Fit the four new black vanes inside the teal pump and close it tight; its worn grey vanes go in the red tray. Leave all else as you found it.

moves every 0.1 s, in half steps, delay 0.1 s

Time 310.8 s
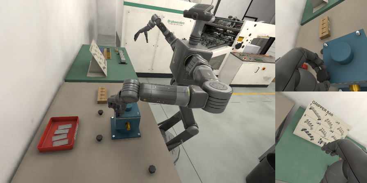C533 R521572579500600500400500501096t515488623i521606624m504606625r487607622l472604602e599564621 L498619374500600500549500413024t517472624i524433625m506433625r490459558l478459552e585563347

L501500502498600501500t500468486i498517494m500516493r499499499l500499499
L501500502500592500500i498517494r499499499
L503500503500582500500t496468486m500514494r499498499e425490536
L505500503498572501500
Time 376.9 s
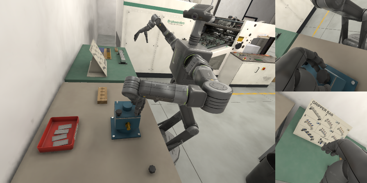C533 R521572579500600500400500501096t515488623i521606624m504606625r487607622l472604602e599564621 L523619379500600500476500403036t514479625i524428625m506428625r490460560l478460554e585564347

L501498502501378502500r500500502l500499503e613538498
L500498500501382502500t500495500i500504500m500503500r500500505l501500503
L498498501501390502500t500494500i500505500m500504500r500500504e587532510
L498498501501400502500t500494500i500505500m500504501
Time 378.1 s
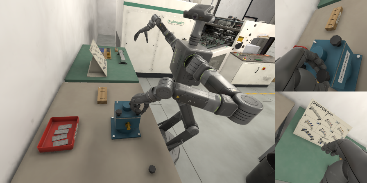C533 R522572579500600500400500501096t515488623i521606624m504606625r487607622l472604602e599564621 L523619380499600500586501449024t515472624i524434625m506432625r490460562l479461556e618573347

Lm500509497r500500497l500500498
hold
Lr500499497l500500498
hold
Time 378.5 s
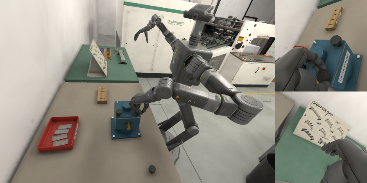C533 R522572579500600500400500501096t515488623i521606624m504606625r487607622l472604602e599564621 L523619380499600500586501449024t515472624i524434625m506433625r490460559l479460554e618573347

hold
Lr500499499l500499498
hold
hold
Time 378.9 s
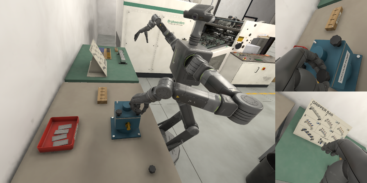C533 R522572579500600500400500501096t515488623i521606624m504606625r487607622l472604602e599564621 L523619380499600500586501449024t515472624i524434625m506433625r490459557l478459552e618573347

Lr499499499l500499499
hold
hold
hold
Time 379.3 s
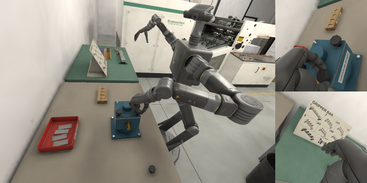C533 R522572579500600500400500501096t515488623i521606624m504606625r487607622l472604602e599564621 L523619380499600500586501449024t515472624i524434625m506433625r490458556l478458551e618573347

hold
hold
hold
L498500501499538498500t502475491i498512496m500511496r500499500e478502496
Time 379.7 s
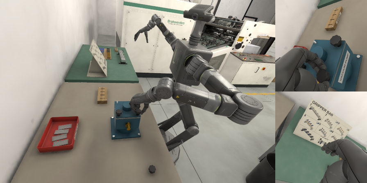C533 R522572579500600500400500501096t515488623i521606624m504606625r487607622l472604602e599564621 L523619380499600500586501449024t515472624i524434625m506433625r489458556l478458551e618573347

L498500501499578498500t503466486i498517495m500515494
L496500501499600498500i498517494
L498500501500606500500i498518494m499516493
L498500501500608500500t503466485i497517494
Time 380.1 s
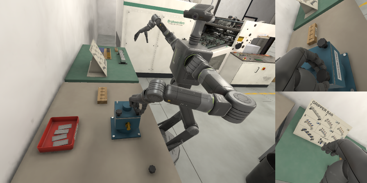C533 R522572579500600500400500501096t515488623i521606624m504606625r487607622l472604602e599564621 L523619379500600500545500411023t515472624i524435625m507433625r490457556l478458551e609571346

L499500503500610500500
L499500503500606500500
L499500503499598498500
L499500504497590499500e422476518
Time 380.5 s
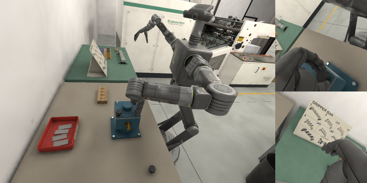C533 R521572579500600500400500501096t515488623i521606624m504606625r487607622l472604602e599564621 L523619379499600501469500405023t517472624i523434625m505434624r490457556l478458551e589564346

L501500504498582501500t498466485i498518494m501514494
L503500501500572500500
L504500501499562498500t492466486i499519494m501511496
L504500499497552499500e468488512
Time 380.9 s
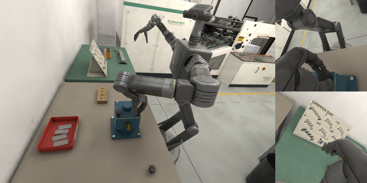C533 R521573580500600500400500501096t515488623i521606624m504606625r487607622l472604602e599564621 L522619380500600501423500437021t524471624i523433625m505437624r490457556l478458551e575561349

L504500499498544501500t488466486
L504500499500530500500
Lt486467485m501511495
Lt484467485m501510495
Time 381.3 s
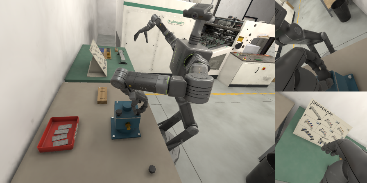C533 R521573580500600500400500501096t515488623i521606624m504606625r487607622l472604602e600564621 L522619380500600501409501458021t525470624i524434625m505437624r490457556l478458551e570559351

hold
Lt489469487i498517495m500509496
L504500499498490501500t494486496i499508498m500504498
L504500499498474501500t500501500i500499500m501500500
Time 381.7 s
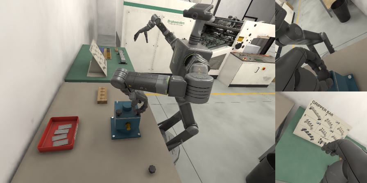C533 R521573580500600500400500501096t515488623i521606624m504606625r487607622l472604602e600564621 L522619380500600501410500457021t525471624i524434625m505437624r490457556l478458551e569559351

L504500499498460501500t500501500m501499500
L504500499500452500500t500501500i500498500m500499500
L501492497500464500500t500500499i500498500m500498500
L501480497500484500500t500502499i500496500m500496500
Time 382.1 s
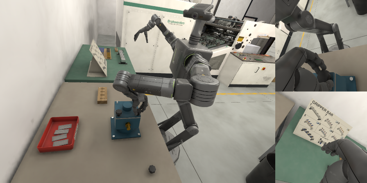C533 R521573580500600500400500501096t515488623i521606624m504606625r487607622l472604602e600564621 L523619380500600501426500433027t524474625i524432625m505434624r490457556l478458551e574560350

L503464495500490500500t496508500i500493500m500491500r500502503l500501504
L505450488500486500500t493503501i500499500m501496501r500503504l500501503
L511454469500468500500t493505501i500496500m501494501r500502506l501502505
L521470447500446500500t495503500l501501502
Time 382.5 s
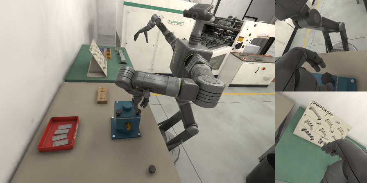C533 R521573580500600500400500501096t515488623i521606624m504606625r487607622l472604602e600564621 L523612378500600501432500427038t521479624i524427626m506427625r490459559l478459553e577560349

L532488427500426500500l500500502
L536502413500412500500t498501500r500500502l500500502
Re500502500 L538522406500404500500r500500502e607550494
L538544406500402500500r500500502l501500502
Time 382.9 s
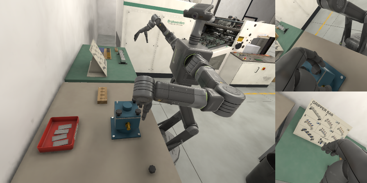C533 R521572579500600500400500501096t515488623i521606624m504606625r487607622l472604602e600564621 L530609361500600500486500401043t516482625i524424626m506424625r490460563l478460557e595565345

L536568409500402500500r500500502
L538586406497402499500l501500501
L535596411497406499500l500500501e587538523
L532600416498412501500l500501501e573536525
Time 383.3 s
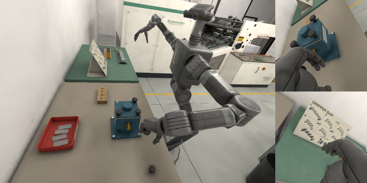C533 R522572579500600500400500501096t515488623i521606624m504606625r487607622l472604602e599564621 L539625341500600500557500418043t515482625i524424626m506424625r490460566l479460559e617576347

L526596431498426501500e553528521
L518584450498448501500e532520515
L508562472498470501500
L501538489
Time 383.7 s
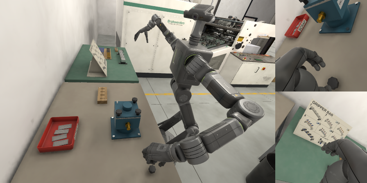C533 R522572579500600500400500501096t515488623i521606624m504606625r487607622l472604602e599564621 L544645327500600501589500454043t515482625i524424626m506424625r490460566l478461559e628582351

L498518501498498501500
L499506503
hold
hold
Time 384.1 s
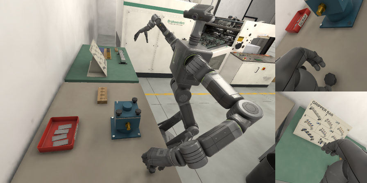C533 R522572579500600500400500501096t515488623i521606624m504606625r487607622l472604602e599564621 L545649326499600500590500457043t515482625i524424626m506424625r490460566l478461559e629583352

hold
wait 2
L494500502
hold
L496498501
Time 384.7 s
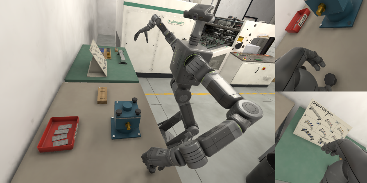C533 R522572579500600500400500501096t515488623i521606624m504606625r487607622l472604602e599564621 L544649327499600500590500456043t515482625i524424626m506424625r490460566l478461559e628583352

hold
hold
L498512501
L500526500
L500528500501498497500
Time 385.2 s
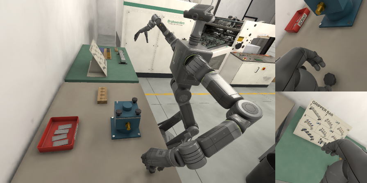C533 R522572579500600500400500501096t515488623i521606624m504606625r487607622l472604602e599564621 L544651326500600500590500456043t515482625i524424626m506424625r490460566l478461559e628583352

L500526500
L498520501
L498514501t500496500i499503500m500503500
L498506501t500494500i499506500m500505500
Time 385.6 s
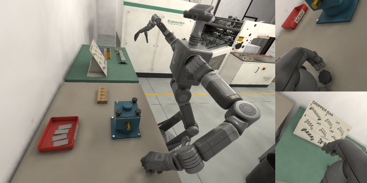C533 R522572579500600500400500501096t515488623i521606624m504606625r487607622l472604602e599564621 L545656326501600500590500457043t515482625i524424626m506424625r490460566l478461559e626584351

L499502503t500494500m500505500
Lt500494500i500505500m500505500
Lt500495500i500505500m500505500
Lt500495500i500505500m500505500
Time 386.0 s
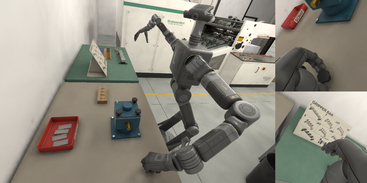C533 R522572579500600500400500501096t515488623i521606624m504606625r487607622l472604602e599564621 L545657326500600500590500457029t515474625i523431626m506431626r490460566l478461559e626585351

Lt500499500i500501500m500506500
L498496501t500491498i500504499m500503499
L498492501t501483495i499507498m500506497r500500497l501499498
L498486501t502476492i499510497m500509496
L498478501m499510496r500500497l501499497
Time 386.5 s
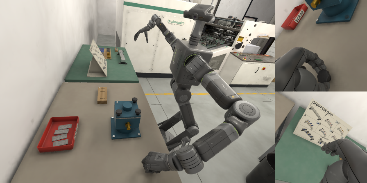C533 R522572579500600500400500501096t515488623i521606624m504606625r487607622l472604602e599564621 L545656326500600500590500457025t515473625i524433626m506433626r490460565l479461559e626584351

L498472501t502478493i498512497m499512496r500500497
L499474503l500500498
L499480503r500500497l500500498
L498484501
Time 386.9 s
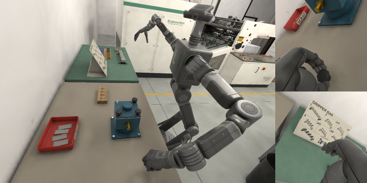C533 R522572579500600500400500501096t515488623i521606624m504606625r487607622l472604602e599564621 L545651326500600500590500457024t515472624i523433626m506433626r490460561l479460556e628583351

Lr500499497l500499498
hold
Lr500499498l500499498
hold
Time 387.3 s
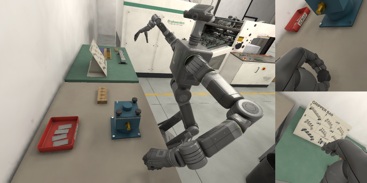C533 R522572579500600500400500501096t515488623i521606624m504606625r487607622l472604602e599564621 L545649326501600500590500457024t515472624i523433626m506433626r490459558l478459553e628583351

L495496504500498500500
L488486514500488500500m500511495r500499499l500499499
L481472527500476500500
L471454541497462499500
L462442552497450499500r500499499
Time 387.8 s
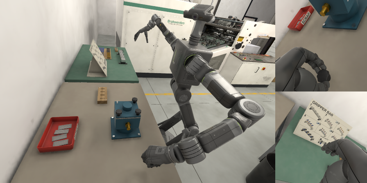C533 R522572579500600500400500501096t515488623i521606624m504606625r487607622l472604602e599564621 L543647329500600500594500465024t515472624i523433626m506433625r490458557l478458551e630581352

L457438557500446500500
L456436560503446501500
L456438560503446501500e492490496
L457440557500444500500e479522494
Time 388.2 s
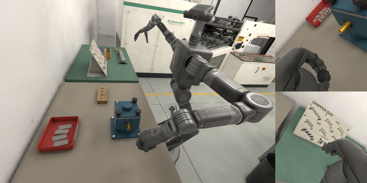C533 R522572580500600500400500501096t515488623i521606624m504606625r487607622l472604602e599564621 L534634341501600500600499502024t515472624i523433626m506433625r490457556l478458551e633573352

L453434559500440500500e454534487
L446426567500432500500e415526476
L442418575500424500500e377488468
L439422578500420500500
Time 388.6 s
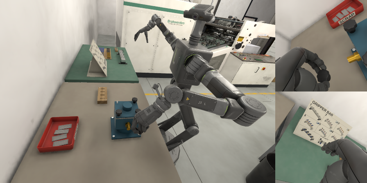C533 R522572579500600500400500501096t515488623i521606624m504606625r487607622l472604602e599564621 L525620354501600500589499545024t515472624i523433626m506433625r490457556l478458551e623578349

L440438582500420500500
L437452585499418498500e311392513
L437472587501416497500e311394540
L437484585499416498500e320410569
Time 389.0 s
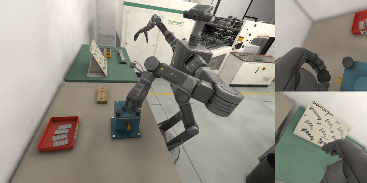C533 R522572579500600500400500501096t515488623i521606624m504606625r487607622l472604602e599564621 L512606371500600500548500588024t515472624i523433626m506433625r490457556l478458551e588562346

L435498592501412497500e332422593
L433500592502410499500e349426614
L442514581500420500500e381454609
L457530562498442501500e418480587
